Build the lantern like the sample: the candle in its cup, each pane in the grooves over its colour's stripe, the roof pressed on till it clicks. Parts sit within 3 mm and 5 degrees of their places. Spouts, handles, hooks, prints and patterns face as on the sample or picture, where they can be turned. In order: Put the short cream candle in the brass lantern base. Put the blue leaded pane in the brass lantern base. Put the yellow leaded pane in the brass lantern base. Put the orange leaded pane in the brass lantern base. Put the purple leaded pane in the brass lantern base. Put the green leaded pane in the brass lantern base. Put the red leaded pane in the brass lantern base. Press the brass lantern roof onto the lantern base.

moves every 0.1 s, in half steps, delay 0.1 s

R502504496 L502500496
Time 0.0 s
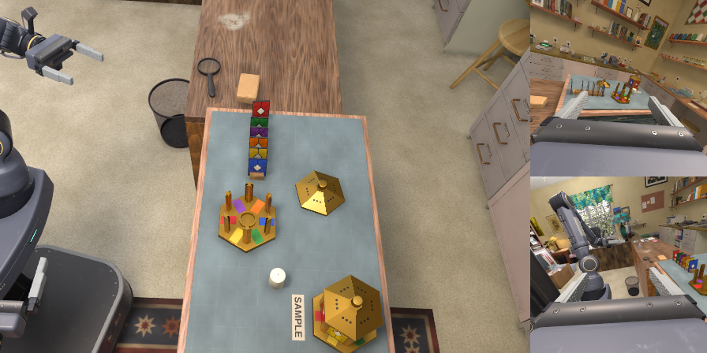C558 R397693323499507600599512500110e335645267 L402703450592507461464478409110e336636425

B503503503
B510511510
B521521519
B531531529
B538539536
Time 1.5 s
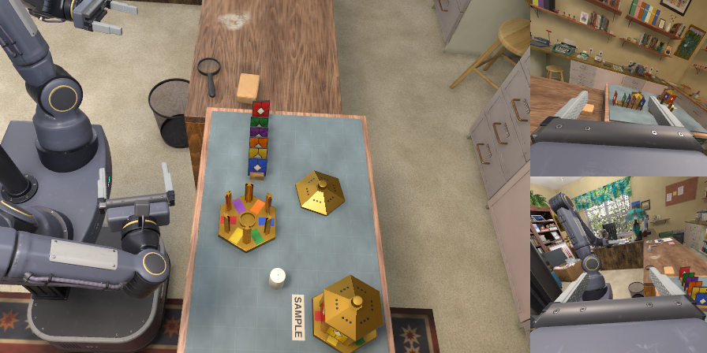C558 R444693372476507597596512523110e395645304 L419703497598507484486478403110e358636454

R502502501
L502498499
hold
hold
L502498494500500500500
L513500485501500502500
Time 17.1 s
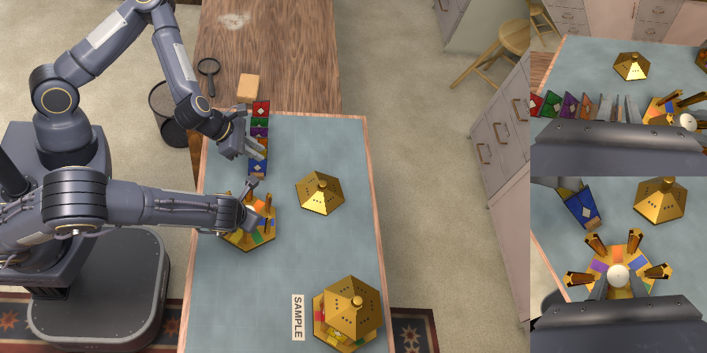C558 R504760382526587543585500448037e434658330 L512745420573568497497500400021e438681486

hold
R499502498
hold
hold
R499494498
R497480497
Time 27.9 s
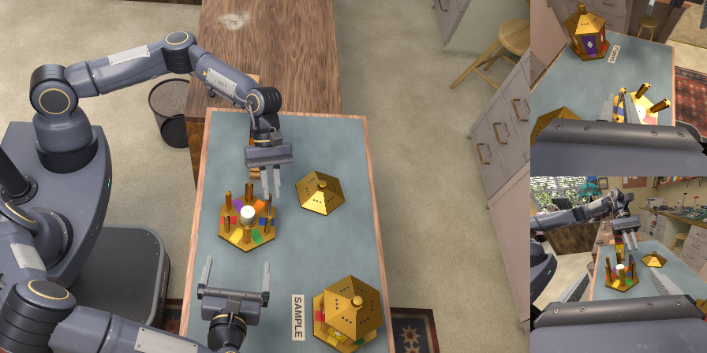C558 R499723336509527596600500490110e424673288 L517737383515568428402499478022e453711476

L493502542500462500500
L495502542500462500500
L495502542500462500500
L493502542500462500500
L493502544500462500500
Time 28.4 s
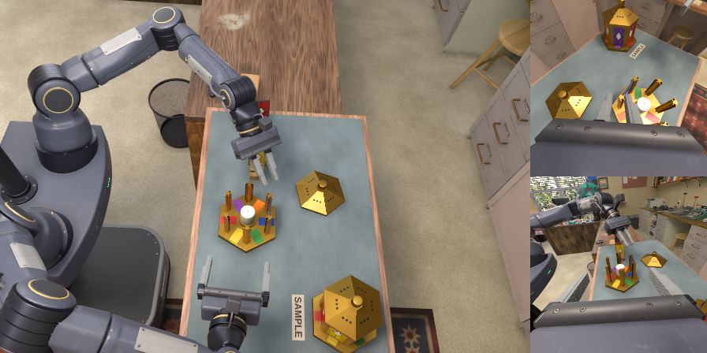C558 R499723336509527596600500490110e424673288 L517738395539568438415500447021e445702489

L493502544500462500500
L493502542499462502500
L493502542499460502500
L493502544500460500500
L491504543502460501500
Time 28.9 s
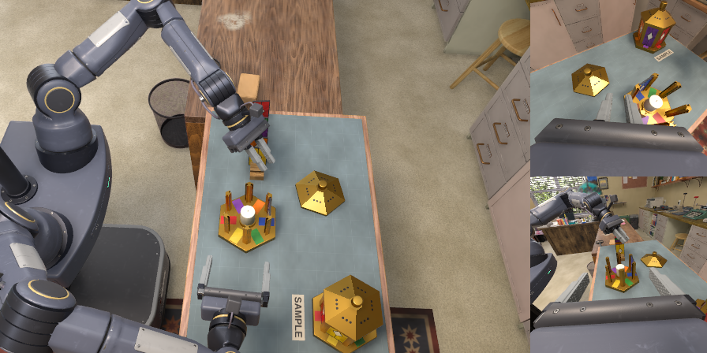C558 R499723336509527596600500490110e424673288 L515738407558568455438500421021e436687493

L490504545502460501500
L490504545500460500500e473482515
L490502545500462500500
L490502545499462502500
L490502545500462500500
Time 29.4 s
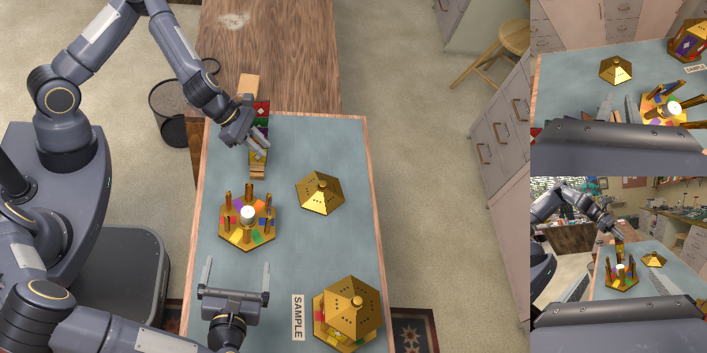C558 R499723336509527596600500490110e424673288 L513738419570568477469500405021e431679493

L490512541500464500500
L492524533500470500500
L494530519500480500500
L496526507
L498520501
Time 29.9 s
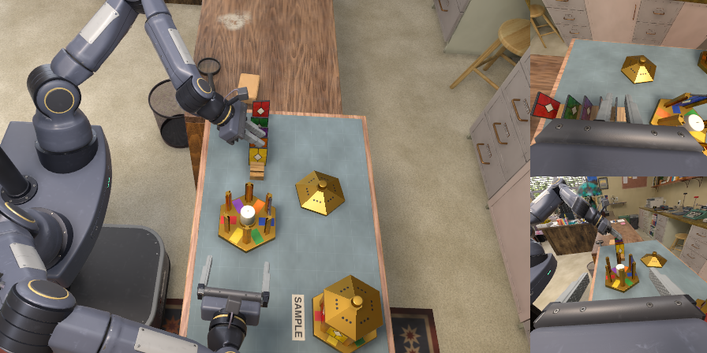C558 R499723336509527596600500490110e424673288 L512742429573568497496500400021e431678492

L499514498
hold
hold
L499502498
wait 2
L499518498
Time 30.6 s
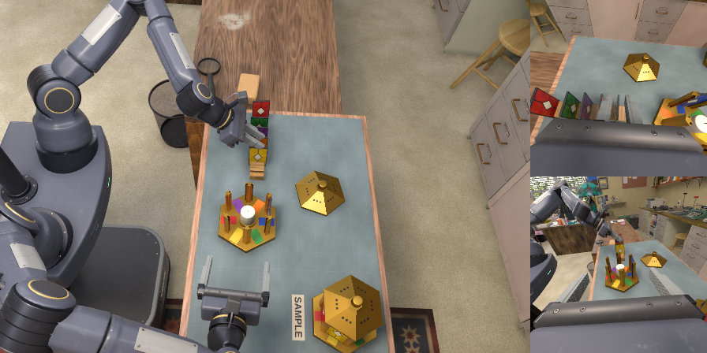C558 R499723336509527596600500490110e424673288 L512745430573568498497500400021e432679492

L499534496e503528518
L499540496e505532518
L497536497500498500478e501528517
R499502498 L497524497
L497512497
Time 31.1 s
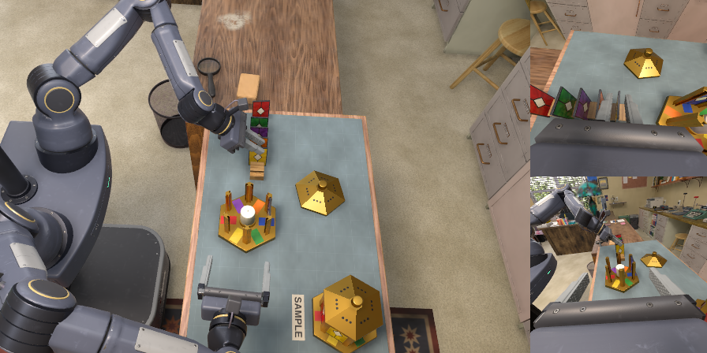C558 R499723336509527596600500490110e424673288 L512752429573568498497500400021e435684492

L499504498
hold
hold
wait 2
L499488498
L499468498502502501500
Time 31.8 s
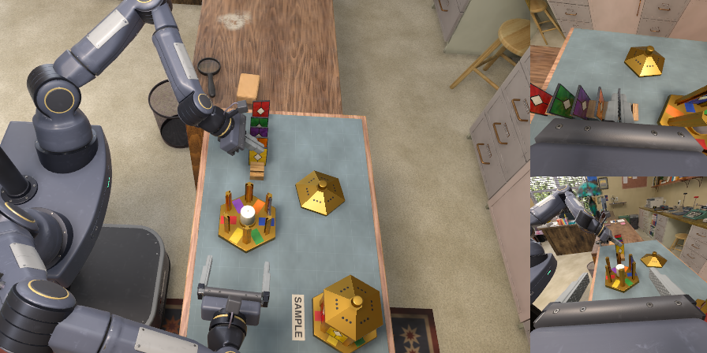C558 R499723336509527596600500490110e424673288 L512753429573568498498500400002e436685492

L499434496502504501500
L499408496500508500500e449446516
L498394493501514498500e440444519
L496394484501518498500e440452517
L490404457500522500500e458464506
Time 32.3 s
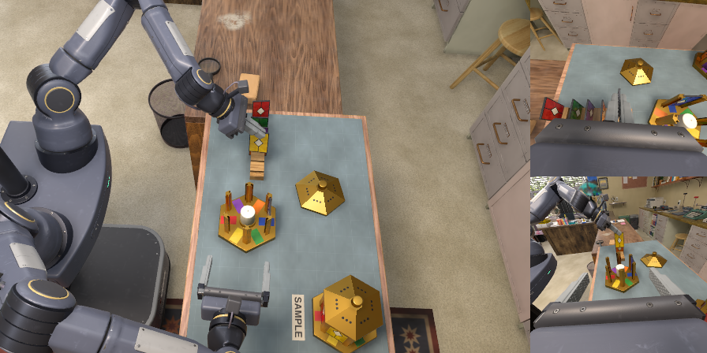C558 R499723336509527596600500490110e424673288 L512733429573568493490500400002e428674493

L484426428500524500500e484480497
L480456402500524500500e509494486
L478482389500522500500e525504479
L475496384500522500500e534510473
L474498381500522500500e535510469
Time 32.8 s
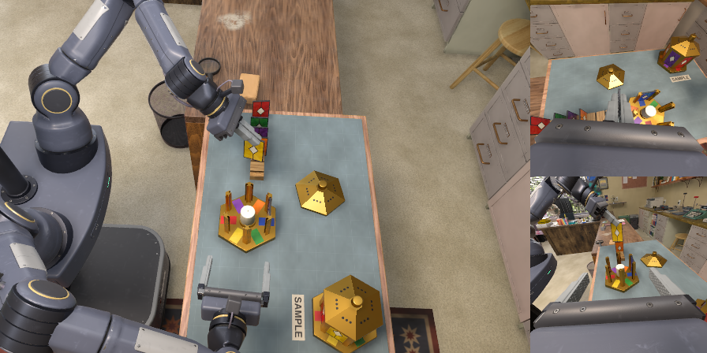C558 R499723336509527596600500490110e424673288 L507719408570568479470500404002e429669487

L473500385500520500500e533512466
L473498385500520500500e533512462
L474498387498520499500e531512461
L475500392498520499500e527512460
L480510414500514500500e521514473
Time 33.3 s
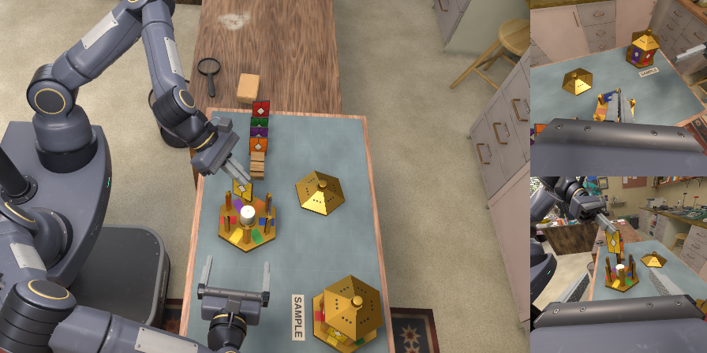C558 R499723336509527596600500490110e424673288 L501718379565568466453500412002e441671471

L486518443500510500500
L492520470
L495520488
L499516498
L499510498
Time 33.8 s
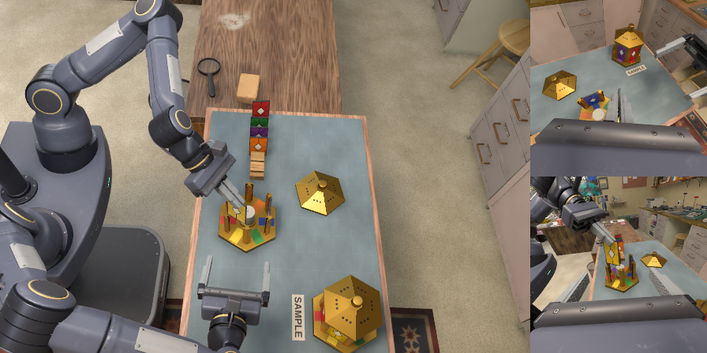C558 R499723336509527596600500490110e424673288 L498722369563568462448500415002e446674463

L499506498
hold
hold
hold
L497506497
L495512496
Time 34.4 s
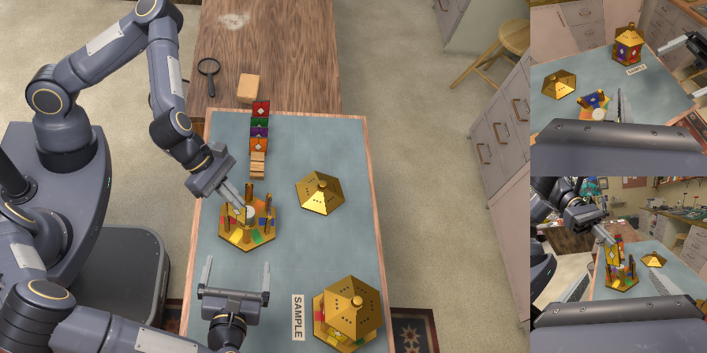C558 R499723336509527596600500490110e424673288 L499723369563568462448500415002e446675463

L495518496
L497522497
L499528498
L498534499
L499548498
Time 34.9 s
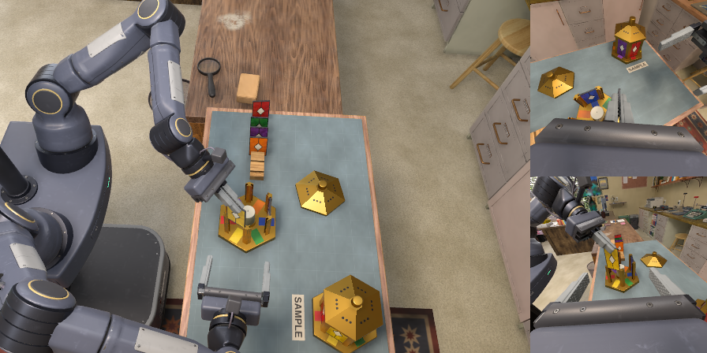C558 R499723336509527596600500490110e424673288 L498729369563568462448500414002e447676463

L499562498e511534524
L499572498
L499570498
L497558497
L497540497
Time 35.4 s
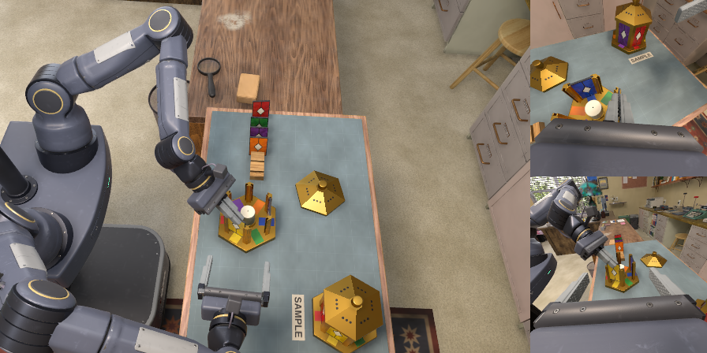C558 R499723336509527596600500490110e424673288 L498745369563568462448500415002e451684462

L499524498
L499514498
L499508498
hold
hold
L499504498500500500513
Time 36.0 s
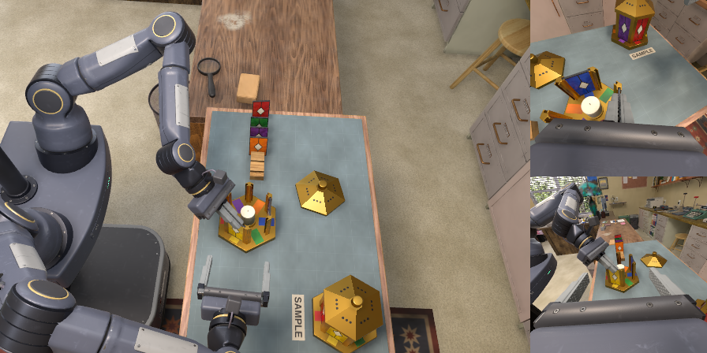C558 R499723336509527596600500490110e424673288 L498749369563568462448500415002e453687462

hold
hold
hold
hold
hold
L499492498
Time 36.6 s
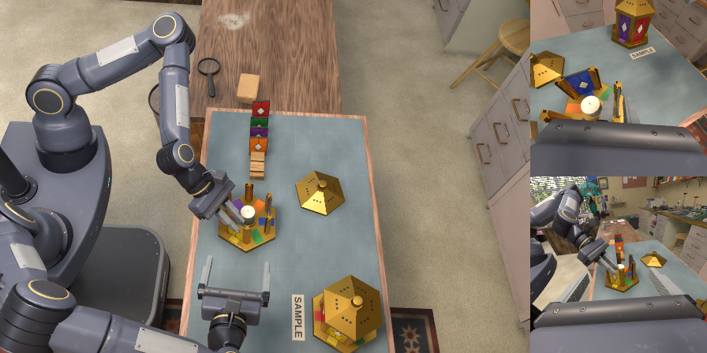C558 R499723336509527596600500490110e424673288 L498750369563568462448500415015e453688462

L499476498
L501454509500496500506
L504436526500490500500
L512444558500482500500e461462559
L517472589500478500500e458476577
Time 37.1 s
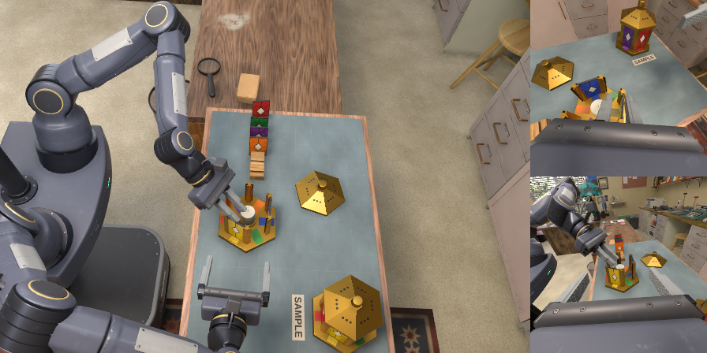C558 R499723336509527596600500490110e424673288 L499739373564568465452500412021e450682464

L522496611500476500500e452484588
L522504618502476501500e446484588
L521504615502474501500e444486581
L522504613501474498500e444488575
L522504618501474498500e440488574
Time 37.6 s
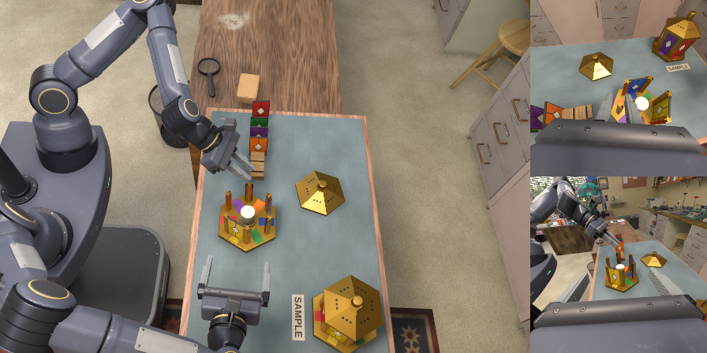C558 R499723336509527596600500490110e424673288 L505737402570568480472500404021e440677480

L522504618500476500500e437488569
L522504613502476501500e440490559
L520504611502476501500e442490551
L516510593500480500500e453498544
L510524564500486500500e472510535
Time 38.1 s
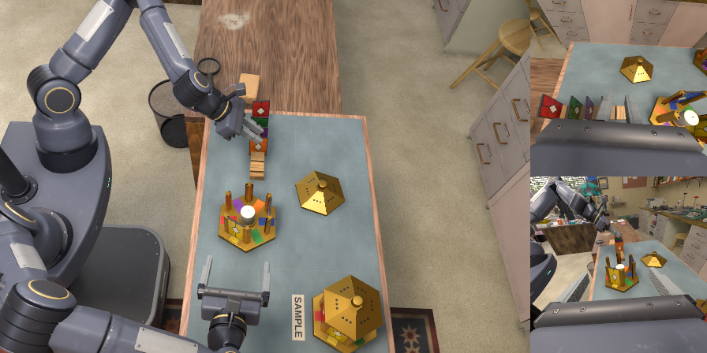C558 R499723336509527596600500490110e424673288 L511738432573568495493500400021e428674492

L505532533500492500500e488518526
L501528509e494518519
L500520500
L499514498
L499508498
